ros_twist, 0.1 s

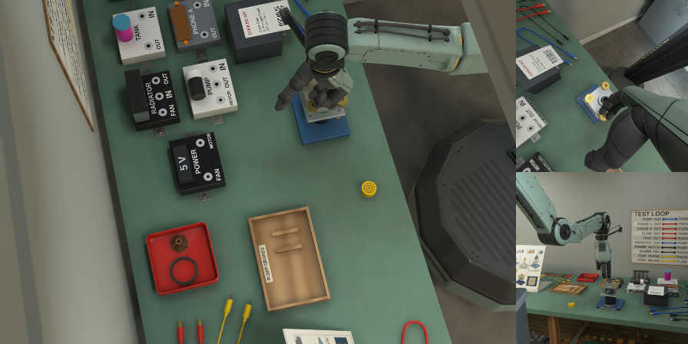R 598 -338 179, 54 -4 -84, -84 6 -54, 80, tips 19 7 149, 31 107 150, 8 106 150, -14 48 80. Base. Camera 1047 186 1591, -20 -29 -94, -84 54 1

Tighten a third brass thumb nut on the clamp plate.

twist: {linear: {x: -0.008, y: 0.051, z: -0.004}, angular: {x: 0.01, y: 0.00, z: 1.50}}
gripper: {position: 0.080}
thumb: {thumb_x: 0.000, thumb_y: 0.000, thumb_z: 0.000}
index: {index_x: 0.000, index_y: 0.000, index_z: 0.000}
middle: {middle_x: 0.000, middle_y: 0.000, middle_z: 0.000}
ring: {ring_x: 0.000, ring_y: 0.000, ring_z: 0.000}
cmd_vel: {linear: {x: 0.000, y: 0.000}, angular: {z: 0.00}}
